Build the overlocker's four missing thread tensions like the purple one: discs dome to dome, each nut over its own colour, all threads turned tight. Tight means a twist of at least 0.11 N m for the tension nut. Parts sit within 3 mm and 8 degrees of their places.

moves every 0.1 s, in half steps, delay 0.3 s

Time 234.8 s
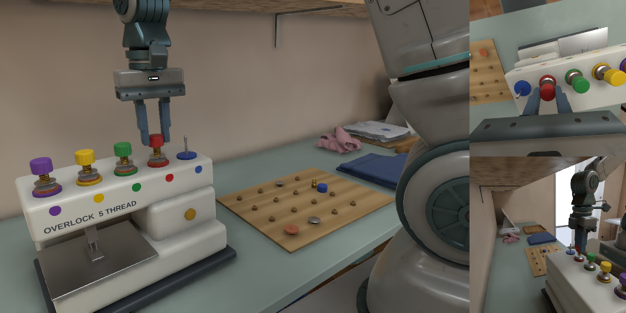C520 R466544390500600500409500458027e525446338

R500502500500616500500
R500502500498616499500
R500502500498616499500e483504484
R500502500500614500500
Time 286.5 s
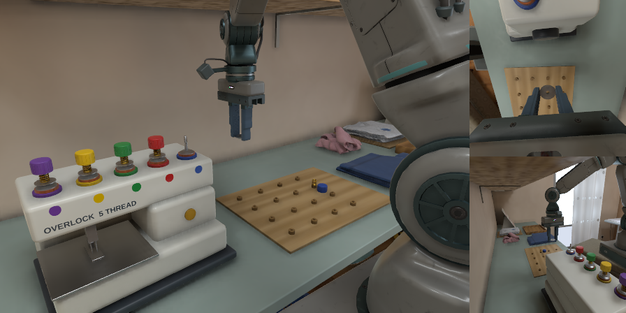C520 R505551424500600501438500579029e525450352

R432442429
R429458439
R435476450
R447492467
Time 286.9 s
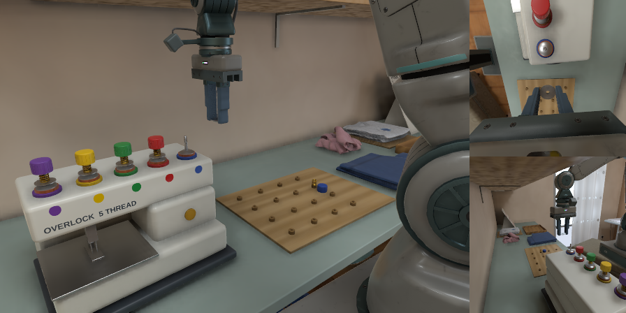C520 R492538409500600501438500579029e530444339

R463496481
R480498491
hold
hold
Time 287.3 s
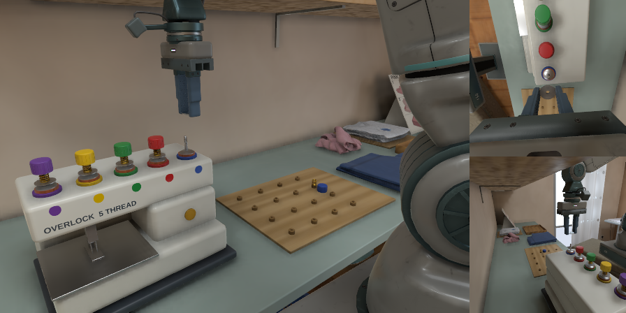C520 R480533400500600500438500579029e529443334

hold
R499524502
R499546502
R500554500
R502542501e480508504
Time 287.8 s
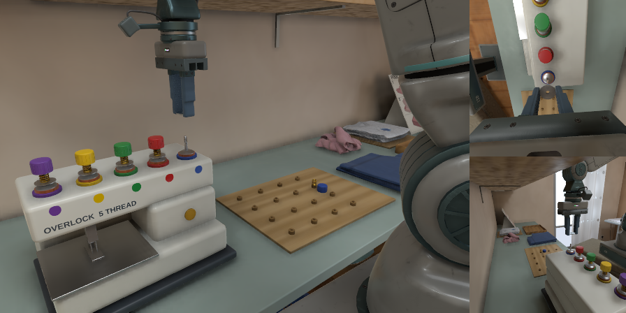C520 R479533400500600500438500579029e529443334

R502530501
R500524500
hold
R502504501
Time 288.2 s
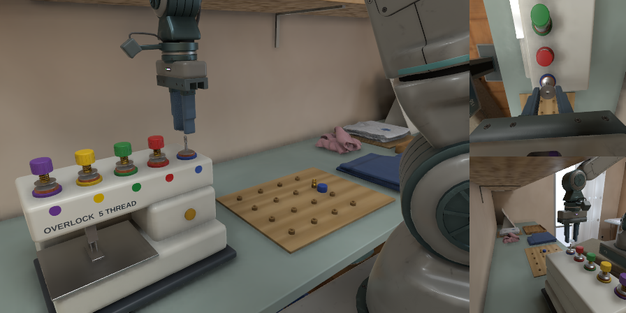C520 R479542400500600500438500579029e526445335

hold
hold
R500520500
R500536500
